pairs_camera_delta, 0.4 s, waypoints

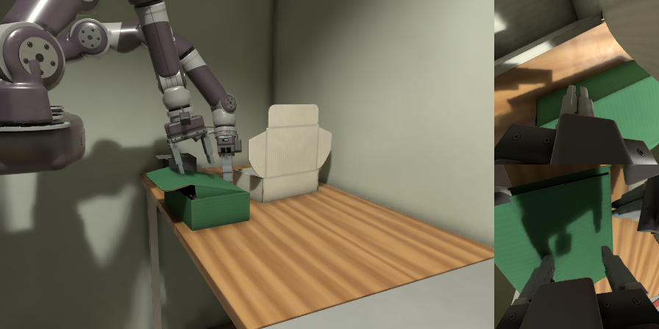R -138 -2 934, 23 94 25, 87 -32 38, 76. L -57 42 1034, 6 99 -11, 2 -11 -99, 6. Base. Camera 323, 1 -98 -20

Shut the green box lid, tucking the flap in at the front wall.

R: position x=-44 y=-2 z=-28 rotation rx=+0.0 ry=+0.2 rz=-3.4 grip=+13 | L: position x=+0 y=+0 z=-3 rotation rx=+0.0 ry=-1.5 rz=-0.2 grip=+2 | base forward=+0 left=+0 turn_left=+0.0
